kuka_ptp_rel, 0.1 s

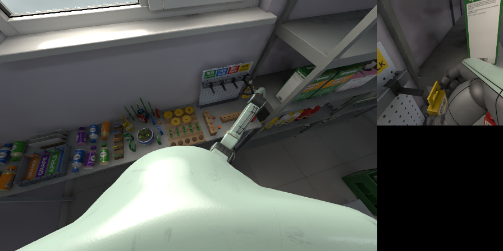R joints 47 31 77 10 -52 50, 676 -517 1034, 74 11 -67, 14 -99 -1, 47, tips 20 24 148, 30 90 150, 8 89 149, -14 49 73. Torso joints 716. Base. Camera 96 -10 1679, 50 -7 -87, -14 -99 0

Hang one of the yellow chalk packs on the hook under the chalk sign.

PTP_REL {A1 -0.61, A2 0.51, A3 -0.68, A4 -1.02, A5 0.10, A6 0.99}
GRIP(30.6)
SET_thumb({thumb_x 0.1, thumb_y 2.6, thumb_z -1.0})
SET_index({index_x 0.0, index_y -1.4, index_z -0.5})
SET_middle({middle_x 0.0, middle_y -1.5, middle_z -1.0})
SET_ring({ring_x 0.0, ring_y 0.5, ring_z -1.4})
